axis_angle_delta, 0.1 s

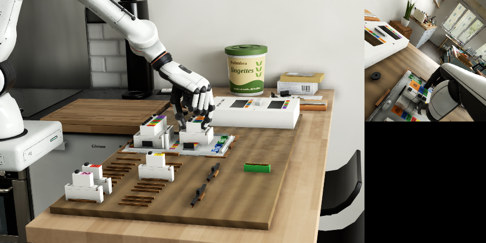R 639 113 87, 1 1 -100, 100 -2 1, 23, tips 21 36 176, 22 96 178, 9 64 89, -14 61 79, -31 59 72. Base. Camera 1034 -1577 544, -24 94 -25, 97 24 -4

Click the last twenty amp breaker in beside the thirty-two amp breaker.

position: -0.2 -0.1 -2.0; rotation: -0.29 0.95 -0.13 0.2; gripper: 0.8; thumb: 0.3 2.2 -0.5; index: 0.2 -2.1 -0.5; middle: 0.0 -0.1 0.1; ring: 0.0 0.0 0.0; little: 0.1 0.0 0.0
base: 0.0 0.0 0.0
